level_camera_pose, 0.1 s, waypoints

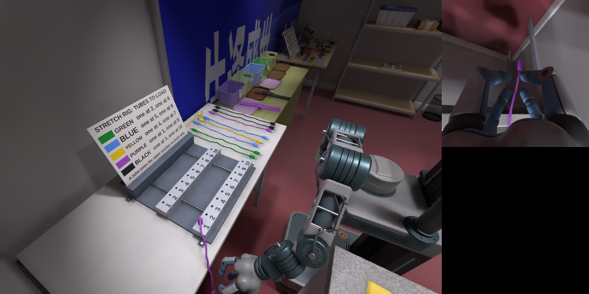R 30 787 213, -59 81 1, -58 -41 -70, 34, tips 0 -26 158, 27 0 158, 0 27 157, -26 0 158. Base. Camera 1515, 1 66 75, 100 -1 0
R508697303441581501442459430034t500500500i500500500m500500500r500500500 B500500500

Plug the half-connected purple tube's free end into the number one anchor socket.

R505701300439579508436456437034t500501500i499500500
